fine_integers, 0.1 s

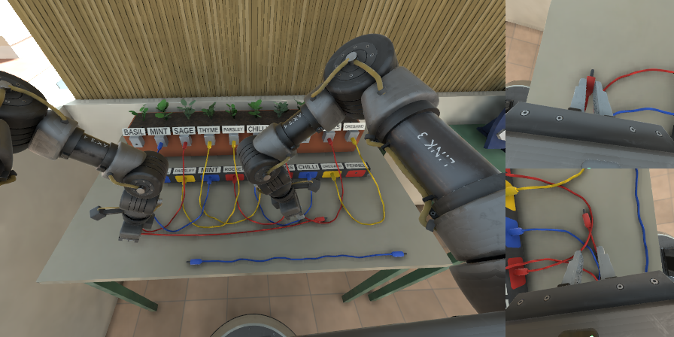R 447 -182 74, 1 -47 -88, -100 -1 0, 25. L 436 329 47, 2 48 -88, 100 -2 0, 14. Base. Camera 129 -8 647, 66 -6 -75, -10 -100 0
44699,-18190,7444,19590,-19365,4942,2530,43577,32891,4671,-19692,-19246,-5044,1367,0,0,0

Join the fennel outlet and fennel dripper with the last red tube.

44692,-18139,7453,19589,-19363,4947,2530,43503,36119,5852,-19672,-19230,-5037,35,-6,0,1
